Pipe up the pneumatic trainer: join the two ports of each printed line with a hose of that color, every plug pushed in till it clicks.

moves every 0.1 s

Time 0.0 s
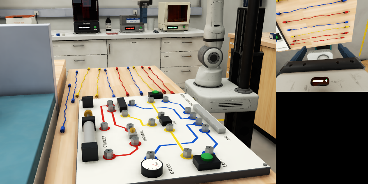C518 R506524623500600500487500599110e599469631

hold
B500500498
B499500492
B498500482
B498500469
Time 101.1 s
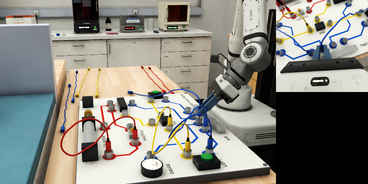C518 R549582459436577504507500600012e601473521

hold
hold
R500506500
R500510500
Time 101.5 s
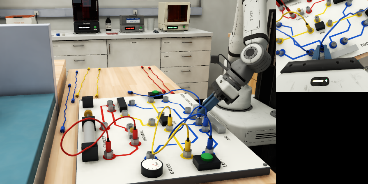C518 R549582459436576505507500600012e601473521

R500513500
R500514500
R499516500
R499516500
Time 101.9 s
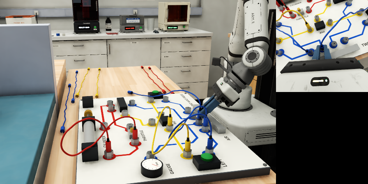C518 R549584459434575504507501600012e601473518

hold
hold
R499509500
R499506500
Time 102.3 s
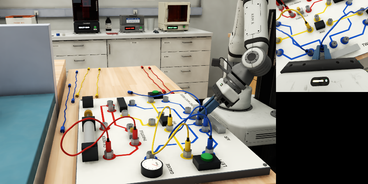C518 R549585459435575505507500600012e601473518

R499502500
R499499500
hold
hold
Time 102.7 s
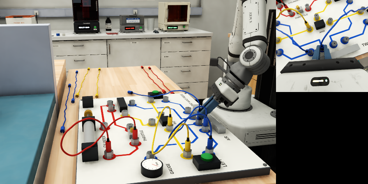C518 R549585459437577505507500600012e601473519

R500499500500500501510
R500500500
hold
hold
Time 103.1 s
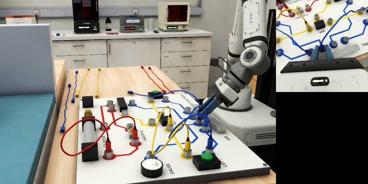C518 R549585459436577505507500600022e601473519

R502497500
R506493500500499499500
R512485499501498499500
R515477499503497499500
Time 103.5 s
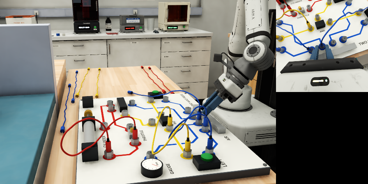C518 R553580458437577504505499600022e602472522

R514468501505495497500
R510462504508493495500
R502462509511489493500
R494467514514486492500
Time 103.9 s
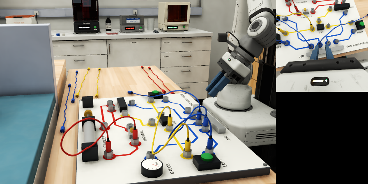C518 R556565461442581507491486599022e604470534

R486476522516483491500
R482487527518482490500
R479497532519481489500
R476503534519481489500
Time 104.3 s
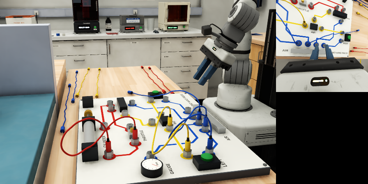C518 R548560473453587514462465586022e605469543

R474507537519481489500
R474509538519480489500
R474510538519480489500
R473510539519480489500
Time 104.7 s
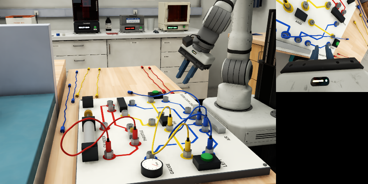C518 R536564490462589526434454559022e604469543

R472510539519481489500
R472510539519481489500
R473510539519480489500
R472510539519480489500
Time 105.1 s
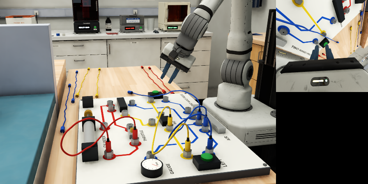C518 R525568506467586540414456524022e600470540

R471509539519480490500
R471509539520480490500
R472510539520480489500
R471511538519480489500
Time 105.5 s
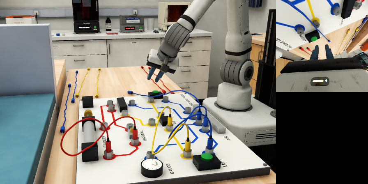C518 R513572523467578554406470487022e593471536

R471511537519480490500
R472512536518481490500
R474515533517482491500
R476516530515485492500
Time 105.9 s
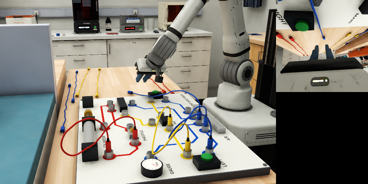C518 R502577537463569562409488460022e583473534

R481516523511488494500
R486515517507492496500
R492512510504495498500
R496508505
